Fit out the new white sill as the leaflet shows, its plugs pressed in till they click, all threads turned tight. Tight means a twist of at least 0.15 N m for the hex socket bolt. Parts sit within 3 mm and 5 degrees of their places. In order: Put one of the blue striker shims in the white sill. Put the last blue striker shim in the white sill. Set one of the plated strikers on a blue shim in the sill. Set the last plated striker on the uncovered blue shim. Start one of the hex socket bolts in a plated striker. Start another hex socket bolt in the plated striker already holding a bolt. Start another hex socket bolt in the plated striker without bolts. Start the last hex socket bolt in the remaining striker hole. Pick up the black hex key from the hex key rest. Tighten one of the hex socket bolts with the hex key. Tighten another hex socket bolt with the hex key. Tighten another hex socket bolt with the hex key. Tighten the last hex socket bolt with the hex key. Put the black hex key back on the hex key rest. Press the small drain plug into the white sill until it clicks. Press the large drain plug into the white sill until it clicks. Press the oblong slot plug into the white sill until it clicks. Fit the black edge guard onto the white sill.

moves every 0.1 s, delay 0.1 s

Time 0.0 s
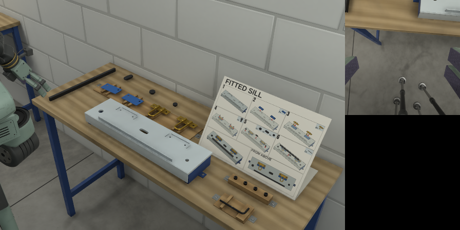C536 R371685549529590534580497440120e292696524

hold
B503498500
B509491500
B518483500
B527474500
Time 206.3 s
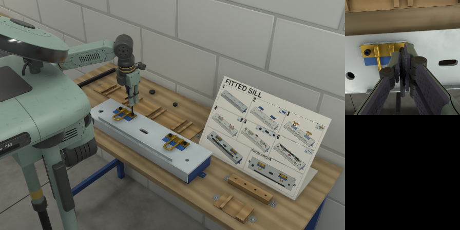C536 R460709564507600506563501422005e369672550

R501500498500558500500e499502500
R500500498500560500500e501503502
R500500498500559500500e503500502
R500500498500560500500e503494500
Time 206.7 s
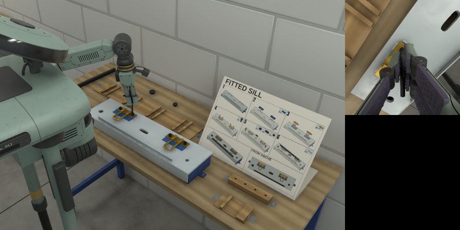C536 R460709563509600499484500401005e368674551

R499500498500559500500e505495502
R499500498500559499500e506497503
R498500499499558499500e508495503
R498500499500559500500e509493503
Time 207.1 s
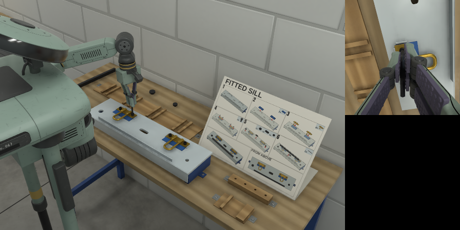C536 R459709563505600492415500447005e370672551

R498500499500559500500e509495504
R498500500500560500500e507492502
R498500500500559500500e508490501
R499500501500559500500e507496503
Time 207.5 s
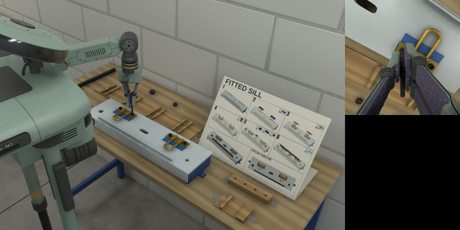C536 R458709562497600491404500529005e373670552

R499500501500557500500e508505507
R499500501500552500500e505500503
R499500501500544499500e503501502
R500500501500530499500
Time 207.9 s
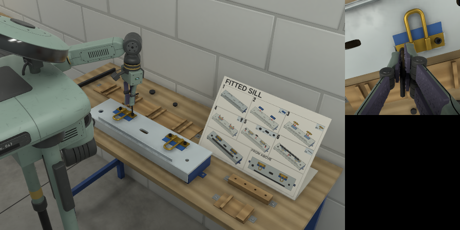C536 R458709563491600496452499588005e376669554

R500500501499518500500
R500496500499508500500
R500492500500500500500
R500492499500485500500
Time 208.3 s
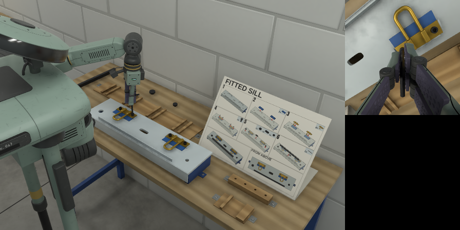C536 R458708563490599497474500597005e377671555

R501495499500470500500e497483491
R501498499500456500500e494479487
R501497499500445500500e493482487
R501497499500442500500e493492491
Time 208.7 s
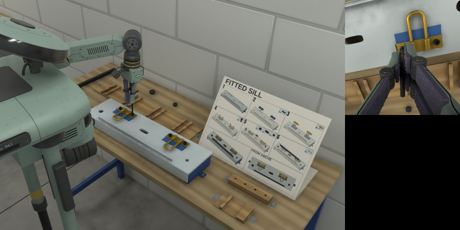C536 R458706563492599493432500574005e376664552

R502497499500441500500e492497493
R502497499500441500500e492504497
R502497500500441500500e491501495
R502497500500443500500e491499493
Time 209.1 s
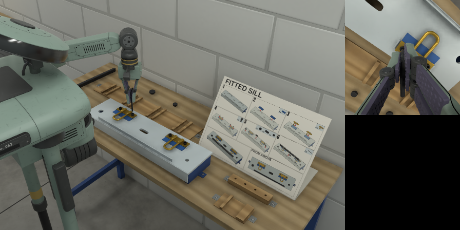C536 R459705562500600490400500498005e373663549

R502497501500442500500e492501494
R501497501500442500500e492504496
R501497502500440500500e493499494
R501497502500441500500e494498494
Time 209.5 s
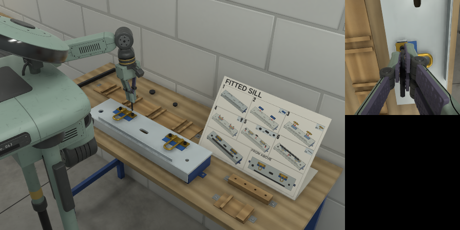C536 R460704563507600494435500424005e370663547

R501497502500442500500e496498496
R500497502500441500500e498500498
R500497501500441500500e500500500
R499497501500441500500e502500501
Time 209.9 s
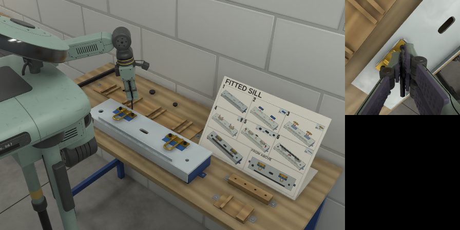C536 R460703563510600502513500401005e368662545

R499497502500441500500e504498502
R499498502500440500500e505498503
R499497501500441500500e507498505
R498497501500442500500e509499506
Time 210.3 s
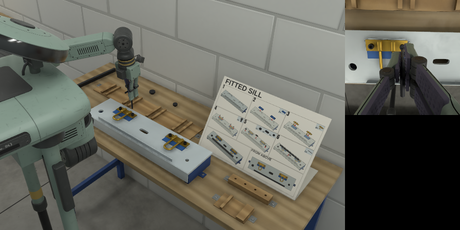C536 R460702564506600508577500436005e369662545

R498497500500442500500e509499506
R498497500500440500500e510498506
R499497500500442500500e511499507
R498498500499448500500e509500506
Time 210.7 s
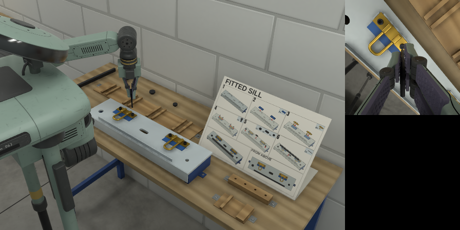C536 R459700564498599510597500524005e372661548

R499498499499456500500e507500505
R499498499500470501500e505498503
R500499499500482501500
R500500500500491500500
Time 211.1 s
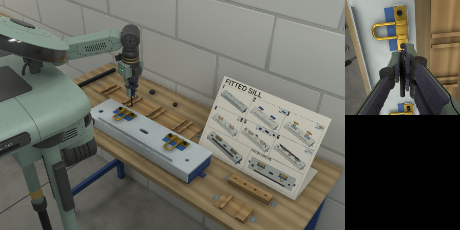C536 R458699564492599507570500571005e375661550

hold
hold
hold
R500507500
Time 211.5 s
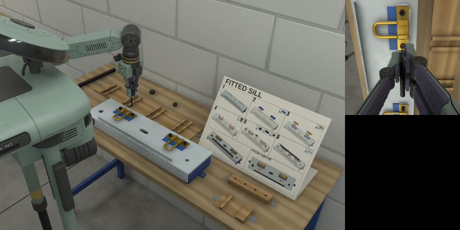C536 R458699564492600506567500575005e376660549

R500515500
R500520500500501500500
R500518500
R499514500
